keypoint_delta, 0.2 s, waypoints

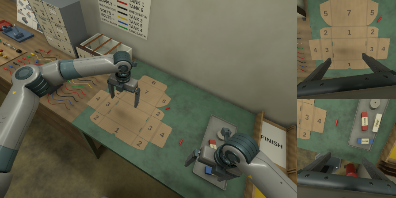R 291 651 141, 0 100 0, 93 0 -38, 128. L -63 671 486, 0 100 0, 93 0 -38, 128. Base. Camera 1687, 8 80 60, 100 -10 0

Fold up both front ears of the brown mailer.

R443519537500500499502500504 L469518493500501503499500498 B500501499
